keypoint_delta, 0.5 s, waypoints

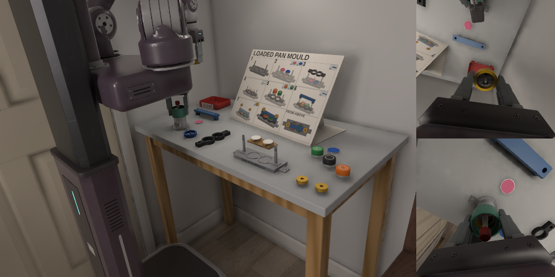R -158 378 1175, 0 100 -1, 99 0 -11, 57. L -81 210 1373, 1 100 0, -74 0 67, 49. Base. Camera 449, -4 40 92, 99 10 0

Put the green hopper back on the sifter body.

R500503501515501516485501482 L500500500504500497497500503
